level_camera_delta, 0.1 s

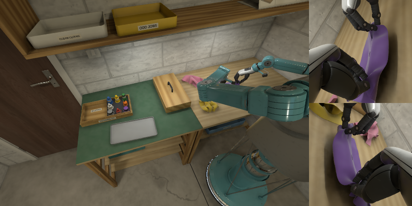R 625 748 855, -1 100 1, -92 -1 40, 0, tips 16 41 123, 20 55 124, 4 54 124. L 472 748 813, 0 100 1, -56 1 -83, 0, tips 16 -42 122, 21 -55 124, 4 -56 124. Base. Camera 1609, -4 75 66, 100 6 0

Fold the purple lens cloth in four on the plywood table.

R503478500500504499500t502515494i500489496m500497499 L498478499499497500500t501485494i500509496m500504499 B500500500
